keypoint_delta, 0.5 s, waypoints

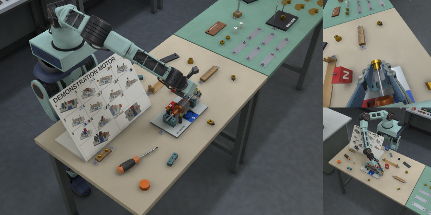R 154 1245 1345, 40 77 50, 79 0 -62, 29. Base. Camera 1301, 0 71 71, 100 0 0

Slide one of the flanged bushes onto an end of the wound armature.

R492500490522500483476500519 B500500500
